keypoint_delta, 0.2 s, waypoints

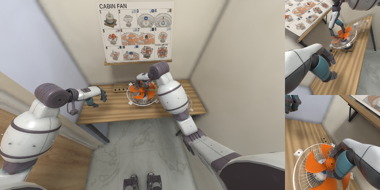R 1 544 501, 2 100 0, -69 1 72, 49, tips 22 22 153, 34 92 154, 9 92 155. L -276 506 348, -2 99 14, -58 10 -81, 30, tips 21 -33 154, 34 -83 155, 9 -83 154. Base. Head -5 51. Camera 731, 0 78 63, 100 0 0

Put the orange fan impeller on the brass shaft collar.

R500501501490500511510500489t501514498i499494499m501493498 L500500500498501496503500504t500500500i500500500m500500500 B500500500 E500500
